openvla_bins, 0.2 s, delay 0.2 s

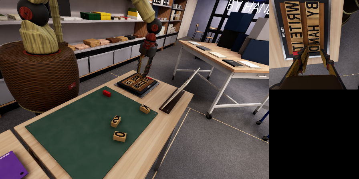R 48 -117 874, -20 79 57, -80 -47 37, 41. Base. Camera 411, 12 -84 -53

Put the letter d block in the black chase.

126 131 129 125 130 124 72 128 128 128
